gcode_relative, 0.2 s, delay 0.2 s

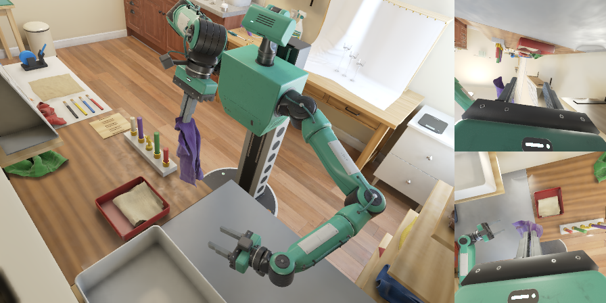R 597 167 1279, 26 0 -97, 0 -100 0, 5. L 613 372 954, 23 -95 -21, 97 24 0, 56. Base. Camera 988 639 1727, -58 -46 -67, -71 69 14

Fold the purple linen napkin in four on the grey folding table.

T1 G91 G1 X1.0 Y-0.6 Z-1.0 A0.0 B0.0 C0.0 S6.6
